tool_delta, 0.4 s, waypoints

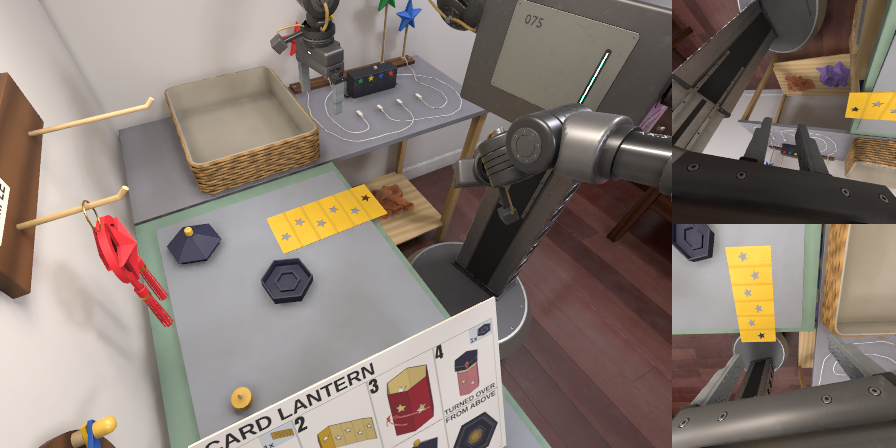R -39 423 748, 0 100 0, -62 0 79, 110. L 280 503 554, 12 77 62, -99 12 3, 32. Base. Camera 717, -1 76 65, 100 1 0

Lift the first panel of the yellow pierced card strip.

R500500500 L491517529509459437500 B500500500
